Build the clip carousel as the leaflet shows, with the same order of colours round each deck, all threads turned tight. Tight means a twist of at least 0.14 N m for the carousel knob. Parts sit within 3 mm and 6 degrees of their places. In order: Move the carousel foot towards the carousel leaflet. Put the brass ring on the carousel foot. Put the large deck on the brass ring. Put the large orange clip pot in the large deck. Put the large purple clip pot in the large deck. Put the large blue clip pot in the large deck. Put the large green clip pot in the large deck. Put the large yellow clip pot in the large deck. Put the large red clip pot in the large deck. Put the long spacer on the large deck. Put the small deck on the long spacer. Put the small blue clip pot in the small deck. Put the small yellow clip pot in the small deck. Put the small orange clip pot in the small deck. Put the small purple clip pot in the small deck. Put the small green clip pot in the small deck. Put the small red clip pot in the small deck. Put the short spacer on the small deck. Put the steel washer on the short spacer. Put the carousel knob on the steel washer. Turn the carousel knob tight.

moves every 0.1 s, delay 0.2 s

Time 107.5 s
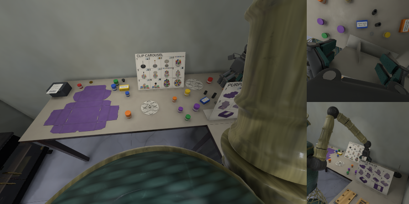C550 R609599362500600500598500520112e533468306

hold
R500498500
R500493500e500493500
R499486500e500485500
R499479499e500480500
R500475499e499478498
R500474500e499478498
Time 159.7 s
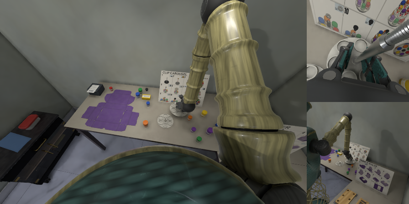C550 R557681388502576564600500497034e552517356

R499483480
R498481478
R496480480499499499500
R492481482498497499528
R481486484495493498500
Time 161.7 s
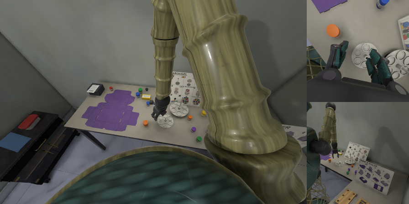C550 R506669354494598519576493565062e509493330

R469506487491488496500
R475509490492490497500
R485513494495494498500
R495515497
R499509499
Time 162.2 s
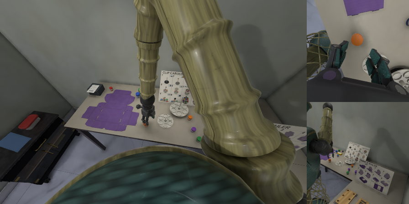C550 R488673346500600500557500582062e500498329

hold
hold
R500500500
hold
hold
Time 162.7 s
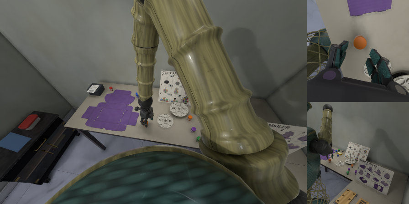C550 R487676346500600500557500582062e499500331

hold
hold
hold
R501500500
hold
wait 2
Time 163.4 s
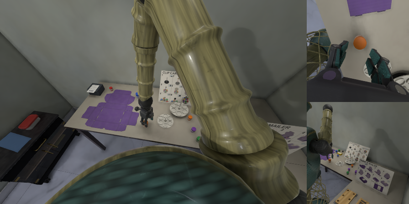C550 R487676346500600500557500582062e500500331

R499507501
R498515502
R498519501
R499519501
R500514501
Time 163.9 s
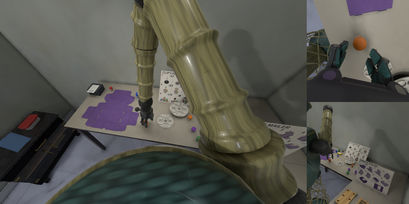C550 R487680347500600500557500582062e498503333

R500509500
R500505499
hold
hold
R500499500500500500475
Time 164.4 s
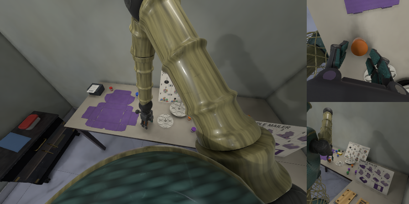C550 R487687347500600500557500582062e495509336

hold
hold
hold
hold
hold
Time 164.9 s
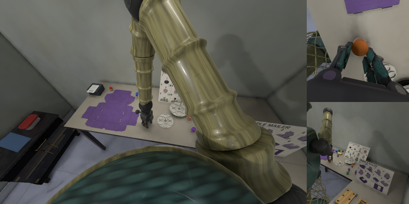C550 R487686347500600500557500582041e495509336

R500491499
R501481501500499500500
R509476511500497500500
R517476523500495500500
R525481534500492501500
R530487539500490500500
